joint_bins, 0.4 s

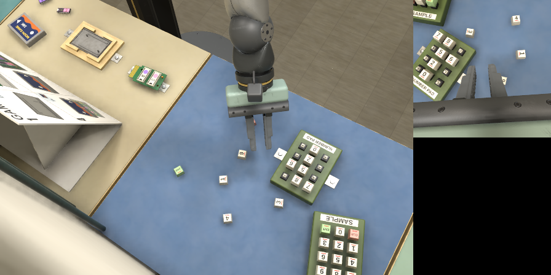R joints 28 38 -9 111 -117 6 -46, 518 -384 77, 37 -47 -80, -79 -61 -1, 19. Torso joints 510. Base. Camera 673 -671 822, -31 29 -90, 83 54 -11

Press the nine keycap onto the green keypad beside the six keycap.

118 133 129 143 151 169 162 43 128 128 128 128
